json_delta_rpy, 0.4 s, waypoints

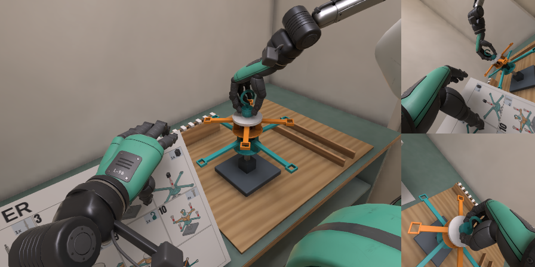R 489 -36 232, -1 0 -100, 94 34 -1, 22, tips 15 29 124, 21 66 125, 3 66 125, -12 60 122, -28 61 109. L 405 251 267, 54 -39 -74, -34 70 -62, 96, tips 15 12 123, 21 -106 124, 4 -106 125, -13 -107 122, -28 -104 102. Base. Camera 75 360 565, 70 -43 -57, -57 -82 -9

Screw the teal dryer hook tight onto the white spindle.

{"right": {"position": {"x": 2.8, "y": -1.5, "z": -0.2}, "rotation": {"roll": -0.3, "pitch": -0.6, "yaw": -54.4}, "grip": 0.07, "thumb": {"thumb_x": 0.1, "thumb_y": 16.0, "thumb_z": -5.0}, "index": {"index_x": -0.6, "index_y": -9.7, "index_z": -3.0}, "middle": {"middle_x": 0.5, "middle_y": -7.4, "middle_z": -2.5}, "ring": {"ring_x": 0.0, "ring_y": -0.1, "ring_z": 0.0}}, "left": {"position": {"x": 0.5, "y": -0.5, "z": -0.3}}, "base": {"forward": -0.1, "left": 0.1, "turn_left": 0.0}}
